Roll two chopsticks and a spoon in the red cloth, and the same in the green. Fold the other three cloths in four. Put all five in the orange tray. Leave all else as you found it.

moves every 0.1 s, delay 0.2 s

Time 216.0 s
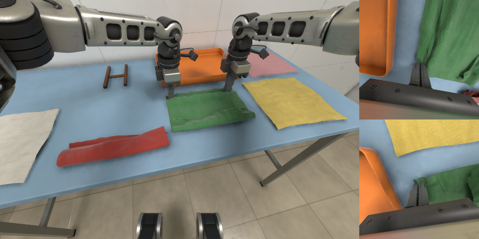C549 R543581364500600499522499402002e575513301 L487581351499600500522500402001e434512305 E500549

R501478495 L501478496
R501479494502500500500 L501479496502500500500
R502480492503500501500 L502479494503500500500
R502480490503500501500 L502478491503500501500
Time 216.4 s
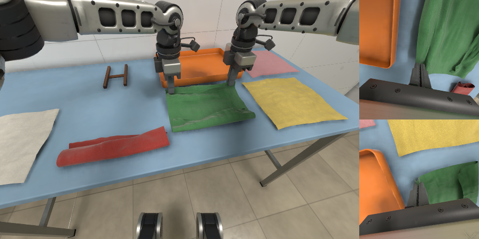C549 R543572362500600501522501402002e578508298 L488572350499600501522501402001e432507304 E500549

R503481489503500501500 L502479490503500501500
R503483488503500500500 L502480489503500501500
R503484486503500500500 L503481488503500501500
R503484486503500501500 L503483487503500501500
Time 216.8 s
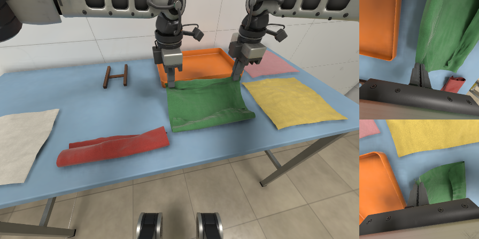C549 R545564357499600506522506403002e585503294 L488563346498600506522506403001e430500301 E500549

R503485486503500501500 L503484486503500501500
R503486485503500501500e515489485 L503485484503500501500
R504487483503500501500 L504486482503500501500
R504488482503500501500 L504487481504500500500
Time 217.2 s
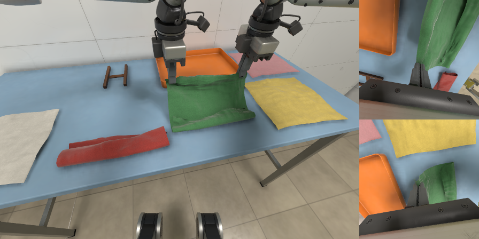C549 R546558352498599510522511403002e590500289 L490556340497599510521511403001e429496299 E500549

R504490482503500501500 L505489481504500500500
R504491482503500500500 L504491480503500501500
R505493481503500500500 L505493480502500501500e500487492
R505495481 L505494479
